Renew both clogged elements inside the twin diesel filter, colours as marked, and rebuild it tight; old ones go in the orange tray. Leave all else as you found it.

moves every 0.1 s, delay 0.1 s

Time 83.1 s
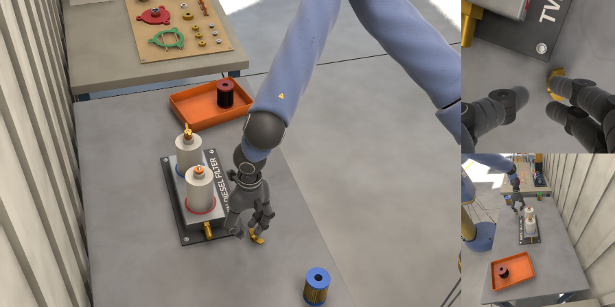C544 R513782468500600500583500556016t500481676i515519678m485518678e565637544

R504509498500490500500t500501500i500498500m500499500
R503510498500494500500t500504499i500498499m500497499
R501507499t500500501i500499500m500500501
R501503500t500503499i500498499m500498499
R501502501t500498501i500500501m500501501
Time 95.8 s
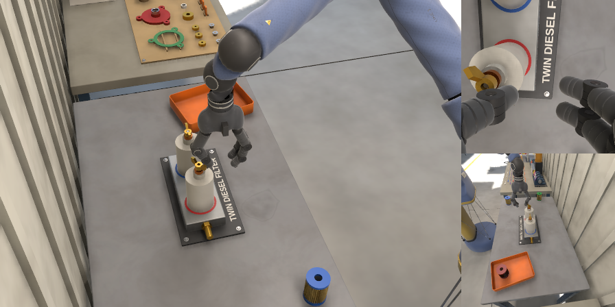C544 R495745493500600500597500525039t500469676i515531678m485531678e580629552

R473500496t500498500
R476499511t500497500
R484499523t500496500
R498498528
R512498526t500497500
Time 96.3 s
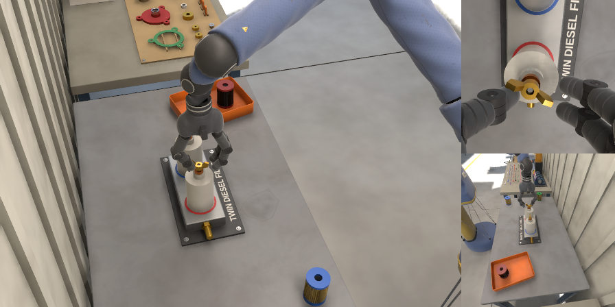C544 R483745497501600500597499525042t500467676i515531678m485531678e577629550

R524497516t500499500
R530497504
R527498489t500503500
R519499478t500504500
R506499471t500505500
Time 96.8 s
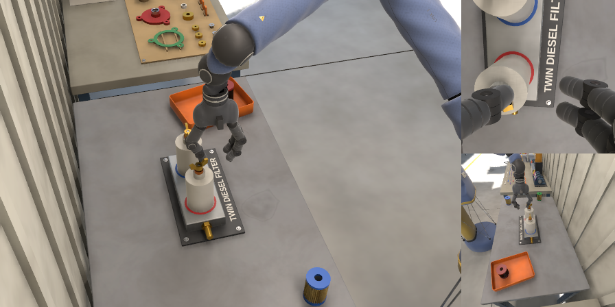C544 R494745501500600500597500525046t500463677i515531678m485531678e584631557

R493499471
R480499481
R473500493
R475500509t500497500
R482499521t500496501
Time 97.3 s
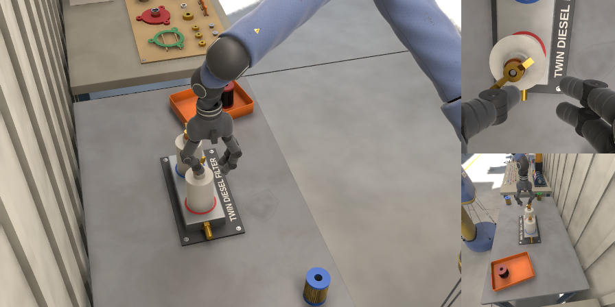C544 R486745491501600501597499525039t500470676i515531678m485531678e576628547

R496498528t500496501
R510498528
R522497518t500499500
R529497506e515508521
R528498491t500502499
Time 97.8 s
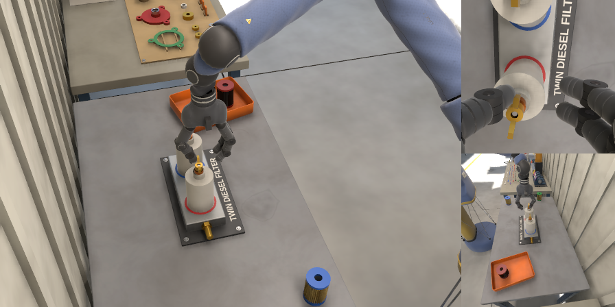C544 R489745503500600500597500525045t500463678i515531678m485531678e583631557

R521499479t500504499
R508499471t500505499
R495499470
R481499479
R473500492
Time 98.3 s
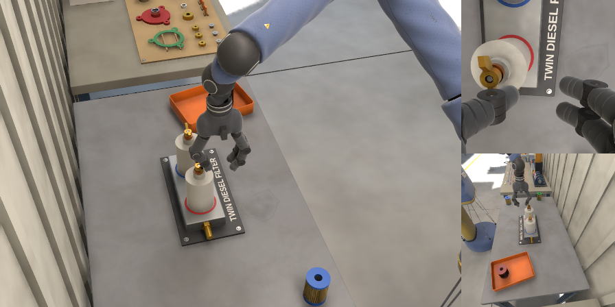C544 R494745493500600501597500525039t500469676i515531678m485531678e581629553

R474500508t500497500
R481499520
R495498527t500496500
R509497528t500497501
R521497520
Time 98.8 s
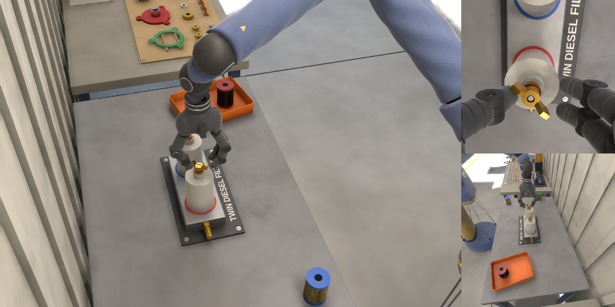C544 R483746498501600500597499525042t500467676i515531678m485531678e577629549

R528498508
R528499492t500503500
R523498480
R510498472t500505499
R496499470
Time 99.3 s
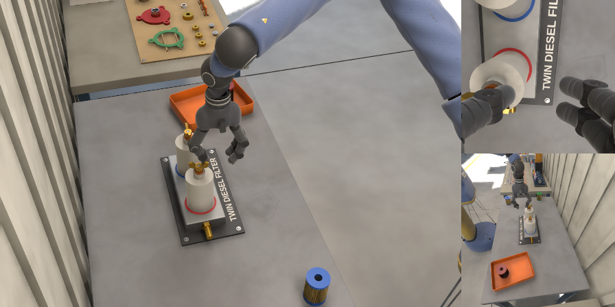C544 R495746499500600500597500525044t500465677i515531678m485531678e584630557

R482500478
R474500490
R474500506t500497501
R480499518
R493498526t500496501
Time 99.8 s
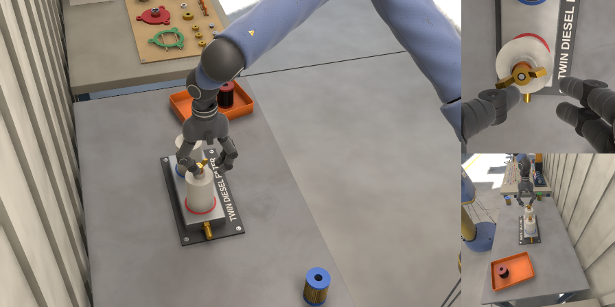C544 R485746493501600501597499525039t500469676i515531678m485531678e576628547

R504498526t500503500i500497500m500497500
R503499510t500501500i500494501m500494501
R498501492t500509498i500496499m500496499
R494502483t500516495i500491497m500491497
R494502483t500527490i500482494m500482494
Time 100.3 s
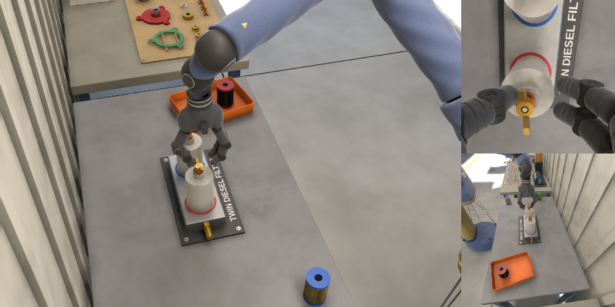C544 R483746499500600500597500525036t500469677i515527678m485527678e577629549

R498500490t500525490i500482494m500482494
Rt500492504i500501503m500501503
Rt500498502i500506503m500502502
Rt500509497i500500501m500494499
Rt500524490i500485494m500483494
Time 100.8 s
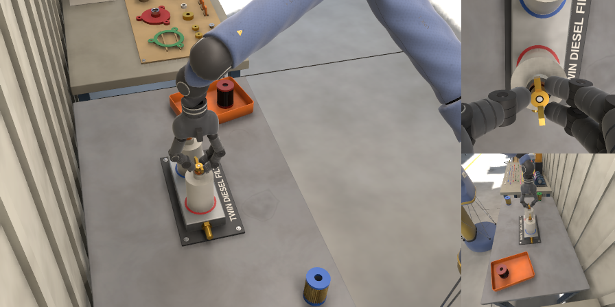C544 R481747495500600500597500525017t500479675i515518676m485519677e574629546

Ri500484494m500485494
Rt500522491i500488496m500486495
Rt500521490m500485494
hold
R502498500
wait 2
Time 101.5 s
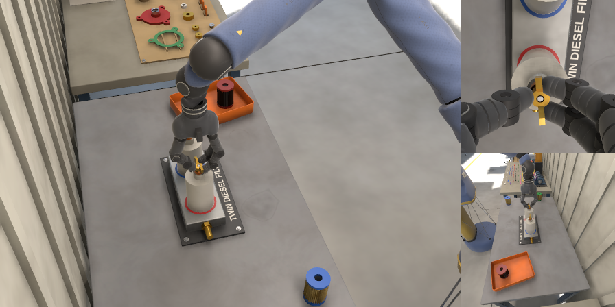C544 R481747495500600500597500525007t500484674i515512675m485515675e574629546

hold
hold
R504498500
hold
R505498500
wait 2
R504498500500513500500
R504498500500526500500
R504498499500531500500
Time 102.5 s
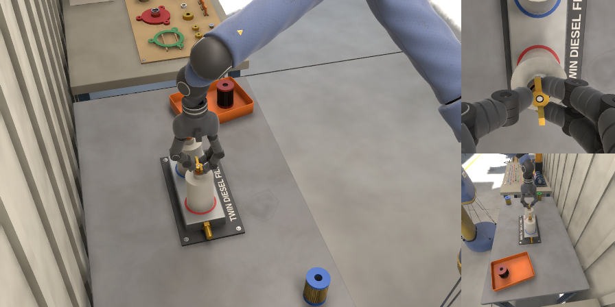C544 R481747495500600500599500512007t500484674i515511675m485515675e574629547

R504498499501532500500
R504498499501532499500
R504498499500532499500
R504498499500532500500e499500498
R504498499500531500500e499497496
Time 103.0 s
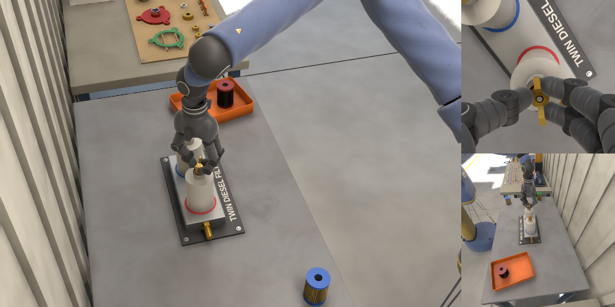C544 R481747495500600500586500450007t500484674i515511674m485516676e573633549

R504497498500531500500
R503498498500532500500t500522490i500494498m500483494
R503498498500532500500e496502498
R502498498501532500500e498495493
R502498498501532500500
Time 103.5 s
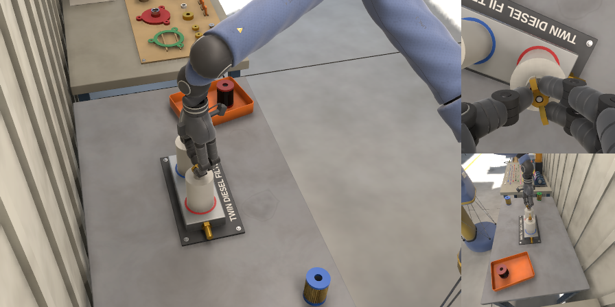C544 R482747495500600500545500411007t500483675i515509675m485518677e574632549

R502499498500532500500m500480492
R501499499500533500500e495509503
R501499499500531499500i500498499m500478491e498497495
R501499498500524500500
R500500498500517500500t500522489m500476490e497501498
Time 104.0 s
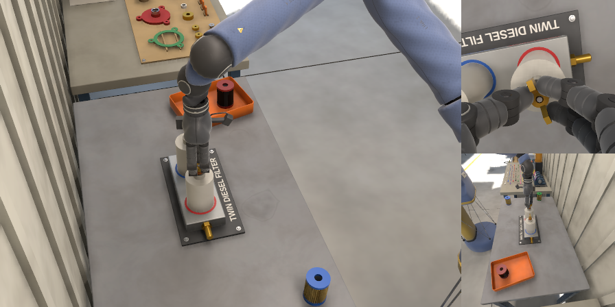C544 R482747495500600500494500400008t500483675i515507674m485521678e574632549

R500500499500513500500
R499500499500512500500t500521490i500495497m500476490
R500499500500497500500
hold
Rt500522490i500496499m500473489
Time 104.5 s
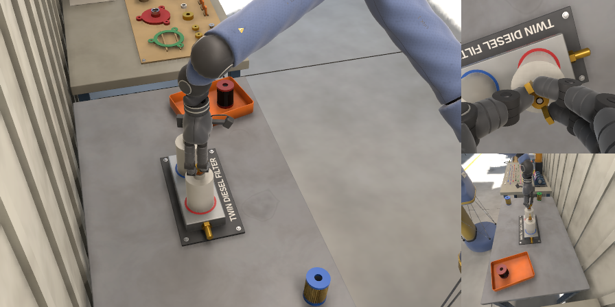C544 R482747495501600500489500401006t500484675i515504672m485522678e574632549

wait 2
Rt500512495i500498499m500484495
R500498499t500501500i500500499m500498500
R500497499t500499500i500502500m500501500
R500495499i500501500m500500499
R500487499t500500499i500501500m500501499
R501477500500499501500t500499499i500503500m500501499
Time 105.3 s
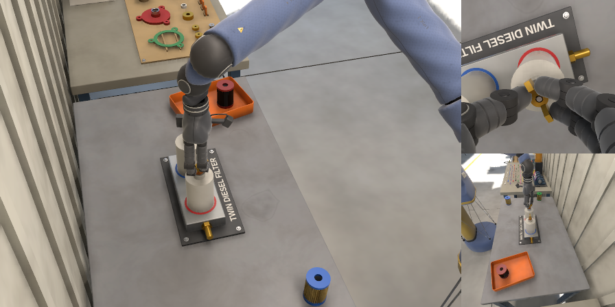C544 R482746495501600500488500401010t500482675i515505672m485524678e574631548

R501466503499495501500t500489501i500517503m500510500
R500461506499488501500t500486501i500521504
R497465514500476501500t500488501i500520504m500506500
R495473520500465500500t500493501i500513503m500501500
R493481522500460500500i500507502
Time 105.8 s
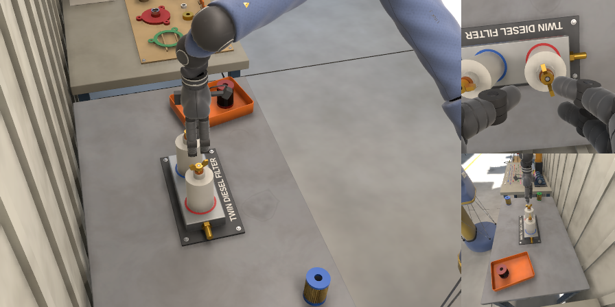C544 R481729500499600499516499401037t500469676i515526676m485533678e580623546

R493487523500459500500i500504501
R494490523500459500500i500502501
R494491523500459501500
R495494523500459501500
R495497524500459501500
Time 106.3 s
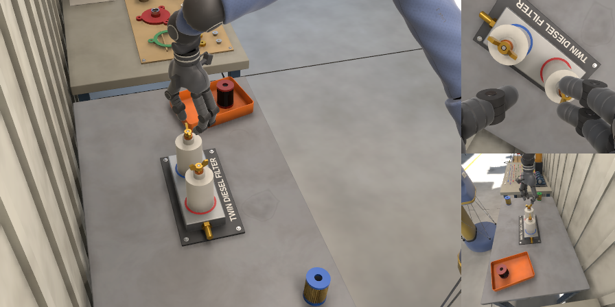C544 R477723513500600499581499441042t500468677i515531678m485532678e584615540

R494502524501458501500
R494505523500459501500
R494512521500462501500e490510504
R496519519500467501500e486523518
R498522512500480500500e487523518
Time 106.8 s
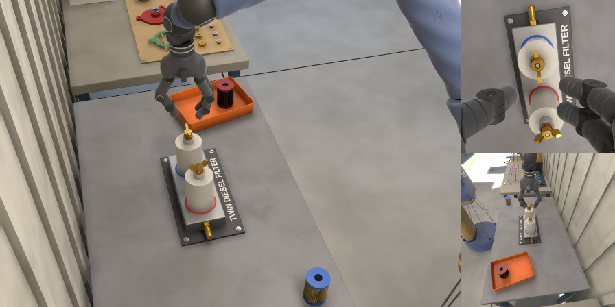C544 R473727525501600499599500512042t500467677i515531678m485532678e584612536

R500518504500492500500
R502509499
hold
hold
hold
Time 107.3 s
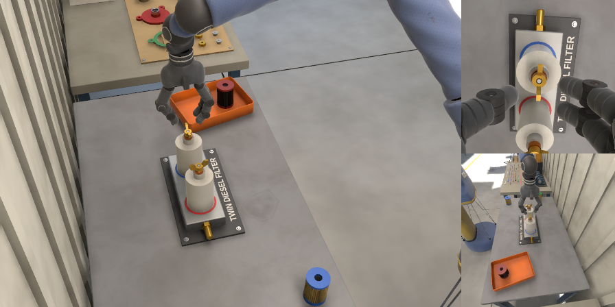C544 R473734528501600499597499525042t500467677i515531678m485532678e581618541

hold
hold
R503504500
R505511500
R506518500
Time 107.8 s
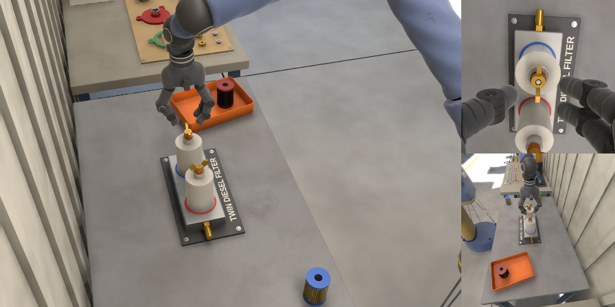C544 R473736528501600499597499524042t500467677i515531678m485532678e581619542

R506522500
R505519499
R505512497
R512505490
R521499485
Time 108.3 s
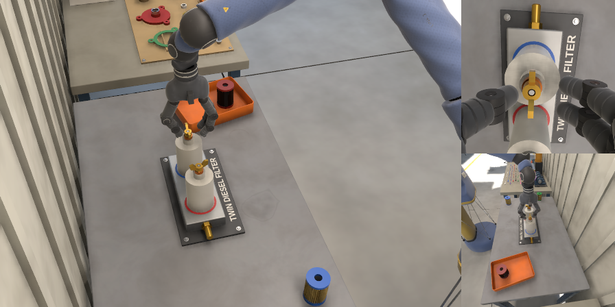C544 R475746527501600499597499524042t500467677i515531678m485532678e580623546

R528497493
R528497506
R521498519500500500500
R510498527
R494498527t500503499
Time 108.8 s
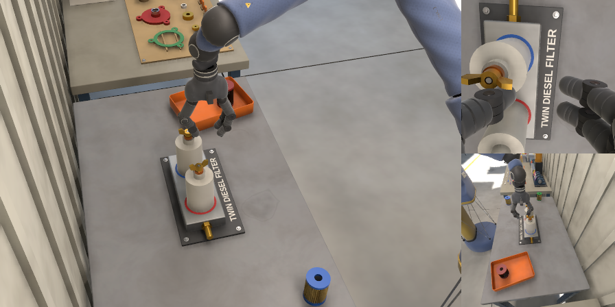C544 R487746531500600499597500525043t500466677i515531678m485532678e591622554

R481499521
R473500507
R472499493
R481498480t500497501
R494497472
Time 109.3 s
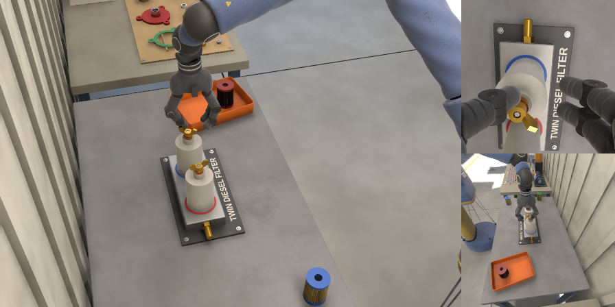C544 R475746534501600499597499524039t500470676i515531678m485532678e583624549

R510497472t500496501
R522497478
R528497492
R529498506
R521498519
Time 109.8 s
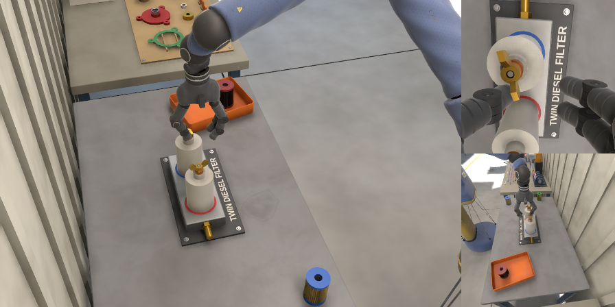C544 R483746524500600500597500524046t500463677i515531678m485532678e585622550

R510498527t500504499
R494498527t500504499
R482499521t500503499
R474500508t500501500
R472499494
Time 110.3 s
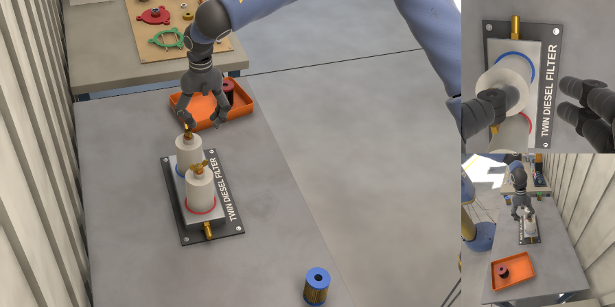C544 R482746536501600499597500525039t500470676i515531678m485532678e588623553

R480498480
R493498472t500497501
R509497472t500497501
R521497478t500497501
R528497492
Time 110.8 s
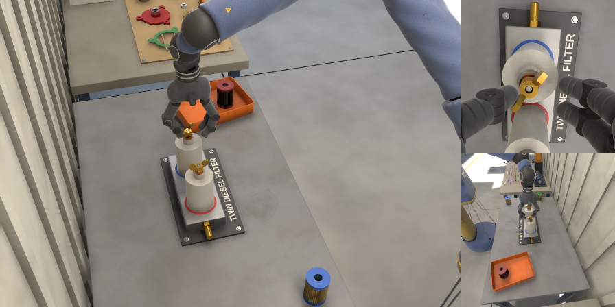C544 R478746524500600500597500524044t500465677i515531678m485532678e583622548

R529498506
R522498518
R511498527t500503499
R495498527t500504499
R482499522
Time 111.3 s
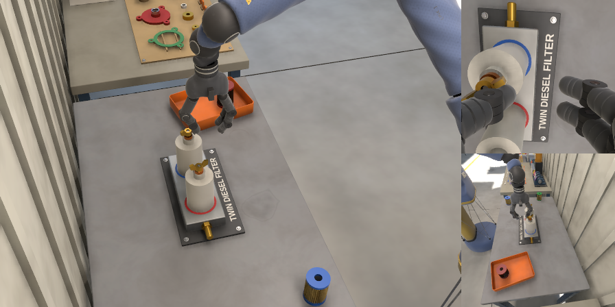C544 R486745533500600499597500525042t500467677i515531678m485532678e590623554

R474500508
R472499494
R480498480
R492497472t500497501
R508497472t500496501
